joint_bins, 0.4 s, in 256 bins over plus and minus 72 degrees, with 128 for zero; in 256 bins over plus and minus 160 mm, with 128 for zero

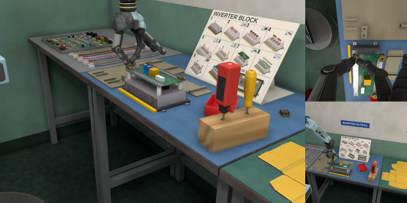R joints 6 25 -14 118 9 39 -17, 595 -163 120, 0 0 -100, 99 -15 0, 0, tips 0 -13 176, 30 126 155, 0 10 176, -30 129 153. Torso joints 460. Base. Camera -87 -1140 457, 58 71 -40, 78 -63 0

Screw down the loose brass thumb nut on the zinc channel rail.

143 127 146 128 115 128 66 1 128 128 128 128 128 128 128 128 128 128 128 128 128 128 128 128
